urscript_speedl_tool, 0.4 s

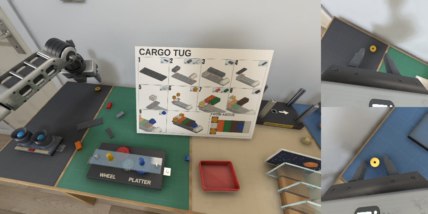R 685 445 376, 39 85 36, 67 0 -74, 49. L -302 375 506, -5 86 51, 99 0 11, 56. Base. Camera 1263, 0 74 68, 100 0 0

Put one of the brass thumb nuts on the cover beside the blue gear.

speedl(in_tool([0.000, 0.000, 0.000, 0.00, 0.00, 0.00]), a=5) # right
rq_move(142) # right
speedl(in_tool([0.000, -0.006, 0.048, 0.00, 0.01, -0.03]), a=5) # left
rq_move(126) # left
set_base([0.000, 0.000, 0.000])
